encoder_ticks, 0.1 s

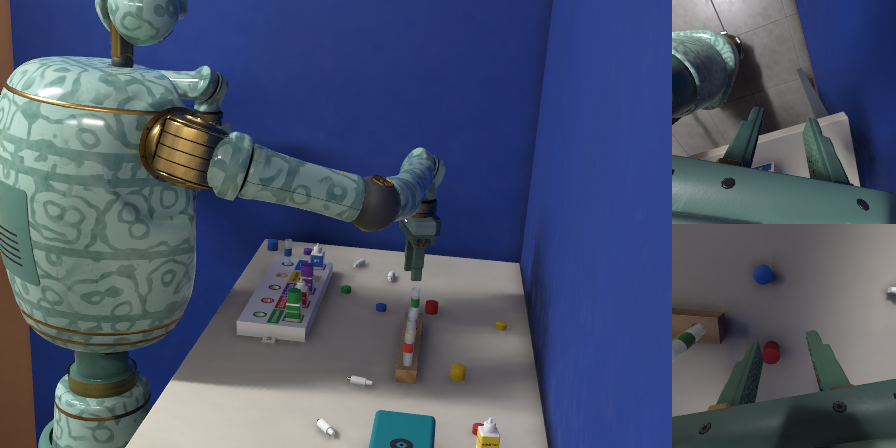R joints 75 28 -72 66 107 -110 -81, 579 -216 83, -1 1 -100, 47 88 0, 44. L joints 88 66 -82 120 124 -113 13, 401 301 176, 0 1 -100, 98 21 0, 40. Torso joints 371. Base. Camera -622 -1439 731, 60 74 -31, 79 -62 5
2907,2362,1228,2796,3261,798,1126,44,3049,2800,1110,3415,3464,764,2198,40,371,0,0,2048

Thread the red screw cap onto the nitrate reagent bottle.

2882,2351,1260,2692,3212,837,902,44,3049,2800,1110,3415,3464,764,2197,40,371,0,0,2048
